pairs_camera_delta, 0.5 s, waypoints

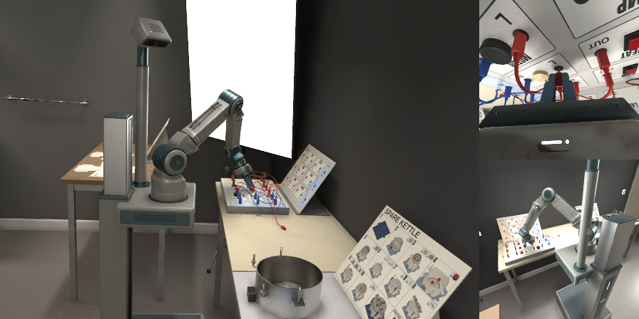R 64 146 2065, 47 88 0, 35 -19 92, 11. Base. Camera 683, 7 -97 -23

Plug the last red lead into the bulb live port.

position x=-1 y=+23 z=+5 rotation rx=+0.2 ry=+0.0 rz=+0.3 grip=-11 | base forward=+0 left=+0 turn_left=+0.0
